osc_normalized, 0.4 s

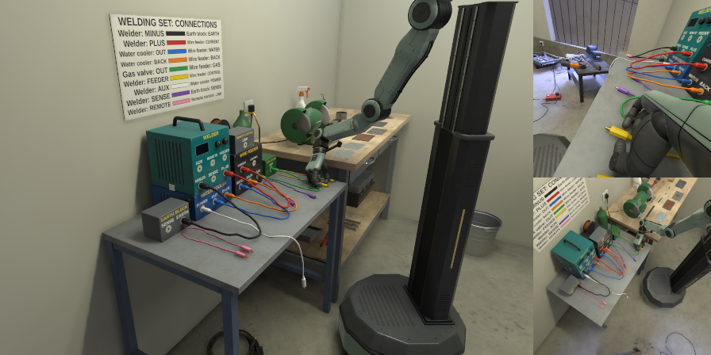R 389 -196 799, -27 26 -93, 69 72 0, 14, tips 22 33 129, 23 80 130, 8 52 90, -14 48 80. Base. Camera 678 1413 1480, -1 -93 -37, -100 1 0

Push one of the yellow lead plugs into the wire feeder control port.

[0.002, -0.003, -0.009, 0.003, -0.005, 0.001, 0.84, 0.001, 0.026, 0.001, 0.003, -0.022, -0.001, 0.000, 0.000, 0.000, 0.000, 0.000, 0.000, 0.000, 0.000, 0.000]
